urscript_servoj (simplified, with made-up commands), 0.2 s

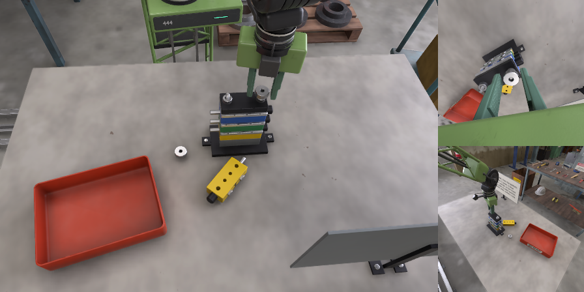R joints -6 27 98 0 55 26, 815 76 166, 0 0 -100, 35 94 0, 36. Torso joints 631. Base. Camera 1205 -108 638, -52 13 -85, 21 98 3
servoj([-0.1005, 0.4712, 1.7110, 0.0016, 0.9570, 0.4532])
rq_move(167)
set_torso([0.631])
set_base([0.000, 0.000, 0.0000])

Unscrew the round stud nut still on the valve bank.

servoj([-0.1010, 0.4711, 1.7111, 0.0004, 0.9566, 0.8120])
set_base([0.000, 0.000, -0.0001])
